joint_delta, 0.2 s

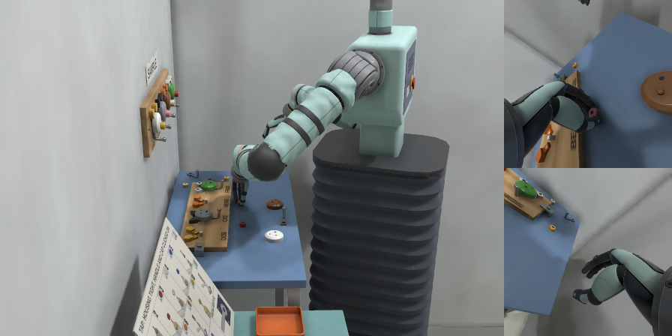R joints -4 13 -15 129 32 -102 50, 362 -197 935, 0 0 -100, 100 0 0, 31, tips 12 17 104, 20 61 105, 5 61 105. L joints 33 49 -67 108 48 -47 34, 373 119 855, 0 0 -100, -64 77 0, 15, tips 13 -27 104, 20 -55 105, 5 -54 105. Torso joints 371. Base. Camera -243 1709 1639, 32 -87 -37, -94 -34 -1

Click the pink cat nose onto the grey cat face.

R500500500499500501500500t500499500i500500500m500500500 L499500500499499501500485t500494498i500506499m500505499 B500500500
